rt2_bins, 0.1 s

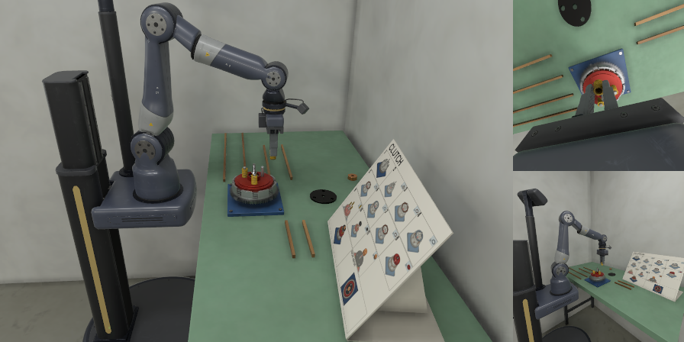R 434 -78 174, 0 0 -100, -3 -100 0, 18. Base. Camera 323 -1191 653, 5 90 -44, 100 -5 0

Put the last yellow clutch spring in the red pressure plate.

0 123 131 126 128 128 128 255 128 128 128
